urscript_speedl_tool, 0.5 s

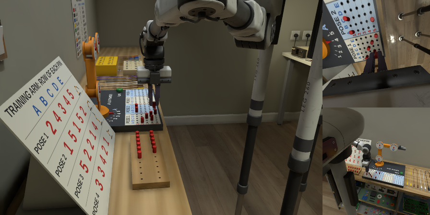R -22 339 894, 0 100 0, 99 0 11, 10. Camera 430, 0 37 93, 100 -1 0

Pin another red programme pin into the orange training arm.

speedl(in_tool([0.203, 0.013, 0.010, 0.00, 0.00, 0.00]), a=5)
rq_move(255)
